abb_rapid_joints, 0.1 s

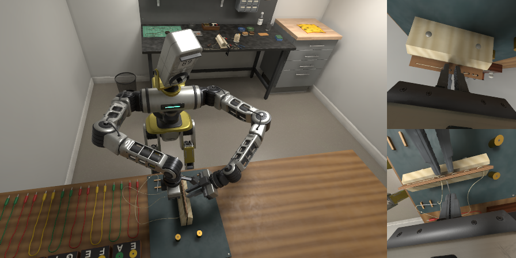R joints 107 16 -107 78 -71 83 -31, 498 -53 961, 0 0 -100, 100 -1 0, 1. L joints 98 36 -110 86 -28 43 107, 499 18 956, -1 -82 -58, 100 -2 0, 14. Torso joints 366. Base. Camera 915 -106 1808, -67 19 -72, 20 98 7
T_ROB_R: MoveAbsJ [107.2,16.1,-106.6,77.6,-71.0,82.5,-31.4], vmax, fine, tool0;
T_ROB_R: g_MoveTo 0.7;
T_ROB_L: MoveAbsJ [98.0,36.2,-110.1,86.4,-28.5,43.3,106.9], vmax, fine, tool0;
T_ROB_L: g_MoveTo 13.8;
Set_torso [366.1];
Set_base [0.0,0.0,0.0];

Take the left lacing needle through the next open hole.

T_ROB_R: MoveAbsJ [107.2,16.1,-106.6,77.6,-71.1,82.5,-31.4], vmax, fine, tool0;
T_ROB_R: g_MoveTo 0.0;
T_ROB_L: MoveAbsJ [97.7,36.1,-109.9,86.1,-28.2,43.6,106.8], vmax, fine, tool0;
Set_base [-0.1,0.0,0.0];
